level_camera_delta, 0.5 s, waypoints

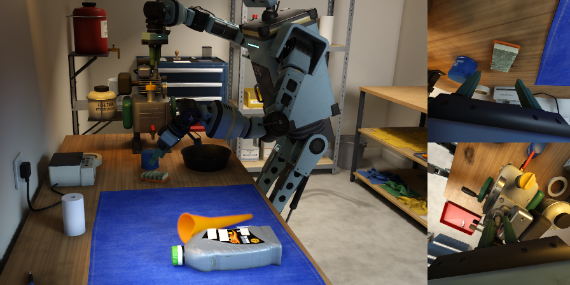R -238 216 1872, 0 100 0, -59 0 -81, 19. L -184 495 1461, -54 82 16, -28 0 -96, 75. Base. Camera 1353, 1 29 96, 100 -2 0

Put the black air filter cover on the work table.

R500500500500452499500 L500500500 B500500500
